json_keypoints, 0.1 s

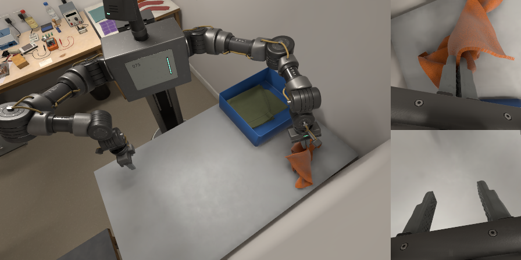R 433 -237 182, 0 0 -100, -100 2 0, 60. L 667 512 187, 26 30 -92, -26 -89 -37, 3. Camera 897 -15 996, -52 11 -85, 35 93 -9
{"right": {"points": [432.7, -237.4, 301.6, 473.0, -238.1, 181.7, 393.2, -236.4, 181.4]}, "left": {"points": [636.3, 476.2, 297.5, 664.0, 502.0, 183.1, 670.1, 522.5, 191.5]}}

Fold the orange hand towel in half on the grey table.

{"right": {"points": [432.5, -237.7, 301.2, 472.8, -238.3, 181.4, 393.0, -236.6, 181.1]}, "left": {"points": [638.4, 440.4, 310.7, 665.6, 464.8, 195.9, 669.1, 483.4, 202.4]}}
